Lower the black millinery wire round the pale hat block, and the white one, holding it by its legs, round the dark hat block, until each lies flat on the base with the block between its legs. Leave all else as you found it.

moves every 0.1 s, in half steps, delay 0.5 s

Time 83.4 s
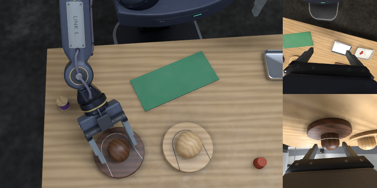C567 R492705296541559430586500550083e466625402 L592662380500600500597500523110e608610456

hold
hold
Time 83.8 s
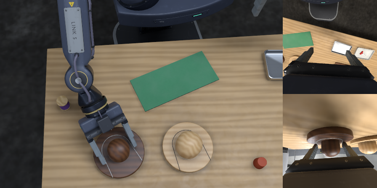C567 R492709296541559430586500550083e464627400 L592662380500600500597500523110e608610456

hold
hold
R500498502500500500510
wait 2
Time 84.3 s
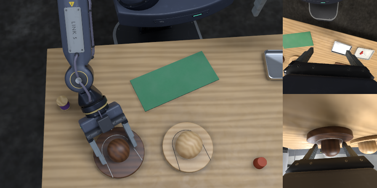C567 R492709296541559430586500550083e464627400 L592662380500600500597500523110e608610456

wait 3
R500492504
R496480508
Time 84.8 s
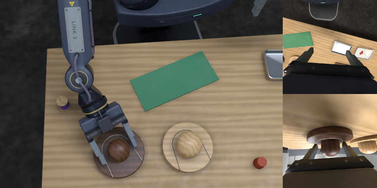C567 R492709296541559430586500550083e464627400 L592662380500600500597500523110e608610456

R491466520
R480460537
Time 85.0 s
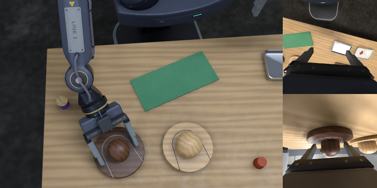C567 R492709296541559430586500550093e464627400 L592662380500600500597500523110e608610456

R473454551
R465450562
R465450566
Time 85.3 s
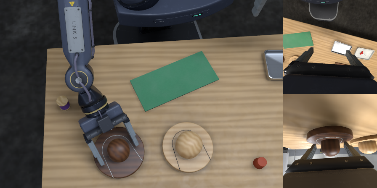C567 R492709296541559430586500550093e464626400 L592662380500600500597500523110e608610456

R465452564
R469456558
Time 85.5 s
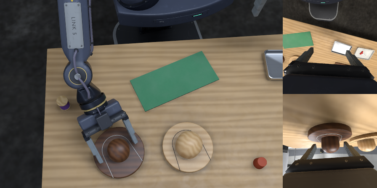C567 R491704299541559430586500550093e464623405 L592662380500600500597500523110e608610456

R474464547
R484476533
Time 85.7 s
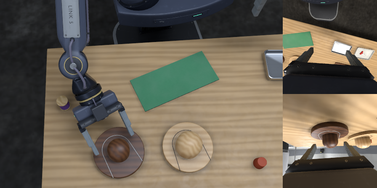C567 R488701303541559430586500550093e464621409 L592662380500600500597500523110e608610456

R493488516
hold
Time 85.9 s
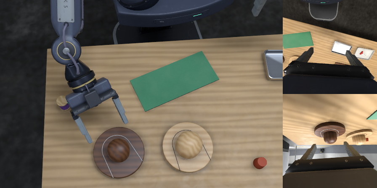C567 R484696310541559430586500550093e463617416 L592662380500600500597500523110e608610456

hold
hold
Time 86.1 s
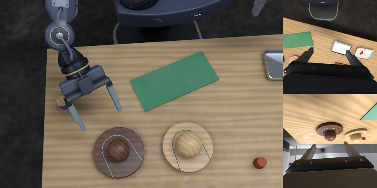C567 R480690317541559430586500550093e462614426 L592662380500600500597500523110e608610456

hold
hold
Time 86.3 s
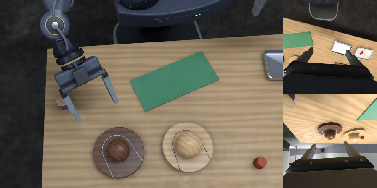C567 R479688320541559430586500550093e462614428 L592662380500600500597500523110e608610456

hold
hold
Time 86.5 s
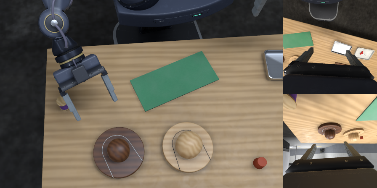C567 R478688320541559430586500551093e462613428 L592662380500600500597500523110e608610456

hold
hold
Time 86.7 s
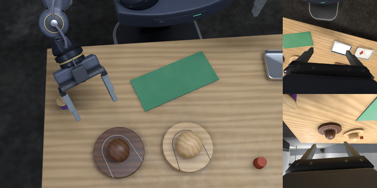C567 R478688320541559430586500550093e462613428 L592662380500600500597500523110e608610456

hold
hold
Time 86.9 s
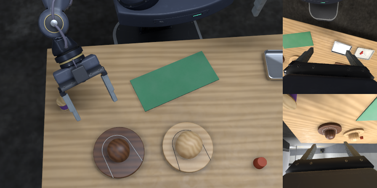C567 R478688320541559430586500550093e462613428 L592662380500600500597500523110e608610456

hold
hold
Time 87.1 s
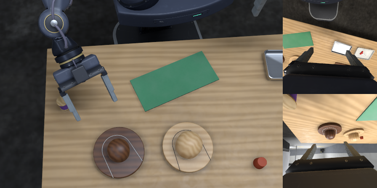C567 R478688320541559430586500550093e462613428 L592662380500600500597500523110e608610456

done
